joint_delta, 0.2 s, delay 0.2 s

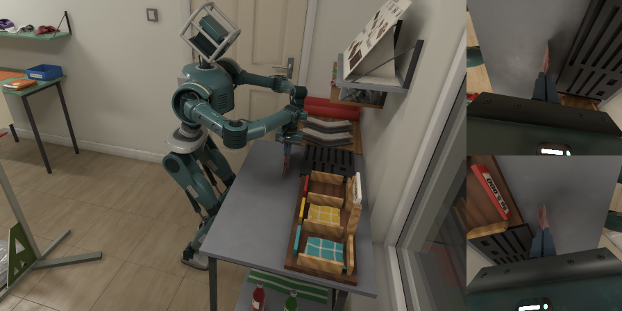R joints 89 41 -90 103 -86 81 -29, 457 -128 905, 0 16 -99, -100 0 0, 2. L joints 75 29 -72 99 -97 94 -22, 453 67 904, -2 -16 -99, 100 0 -2, 2. Torso joints 341. Base. Camera 573 -1355 1629, -24 82 -52, 95 30 2

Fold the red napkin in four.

R494540503489503504449498 L508443490452488494509498 B500500500
